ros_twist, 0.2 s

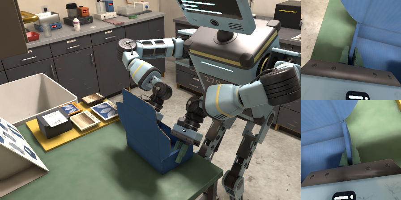R 536 -109 881, 64 -5 -77, -7 -100 0, 9. L 548 123 891, 65 7 -76, -1 -99 -10, 15. Base. Camera 1094 652 1562, -56 -68 -48, -75 66 -5

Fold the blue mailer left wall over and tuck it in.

right_twist: {linear: {x: 0.000, y: 0.000, z: 0.000}, angular: {x: 0.00, y: 0.00, z: 0.00}}
right_gripper: {position: 0.000}
left_twist: {linear: {x: 0.006, y: 0.003, z: -0.032}, angular: {x: 0.00, y: -0.04, z: 0.02}}
left_gripper: {position: 0.012}
cmd_vel: {linear: {x: 0.000, y: 0.000}, angular: {z: 0.00}}
